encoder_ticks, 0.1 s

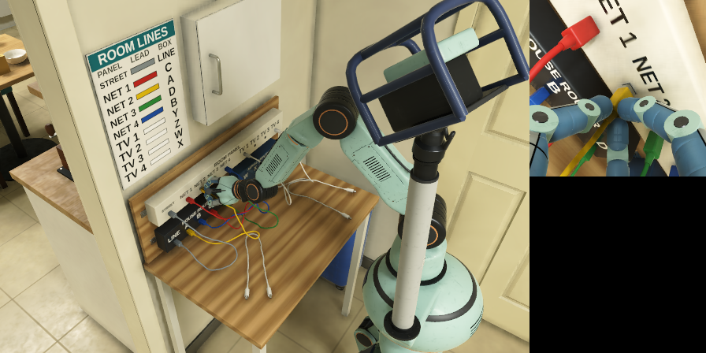R joints -18 32 115 29 -36 43, 627 143 208, 87 0 -50, 25 -86 43, 7, tips 0 -14 146, 7 4 147, -11 6 146. Torso joints 300. Base. Camera -186 913 1200, 46 -61 -64, -80 -60 -1
1838,2407,3361,2381,1641,2537,7,0,-14,146,7,4,147,-11,6,146,300,0,0,2048

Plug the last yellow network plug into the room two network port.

1837,2408,3361,2381,1640,2538,0,0,-8,144,2,1,143,-4,2,142,300,0,0,2048
